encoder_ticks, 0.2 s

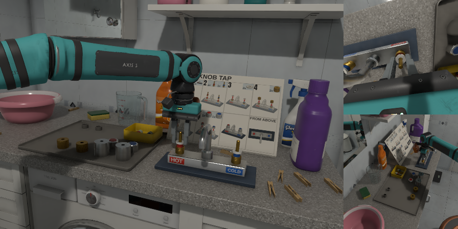R joints 30 9 85 0 86 -35, 663 -342 88, 0 0 -100, -9 100 0, 26. Camera -70 -622 381, 89 38 -26, 40 -91 4
2385,2152,3015,2049,3023,1653,26

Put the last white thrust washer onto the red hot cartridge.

2385,2152,3014,2049,3025,1653,57
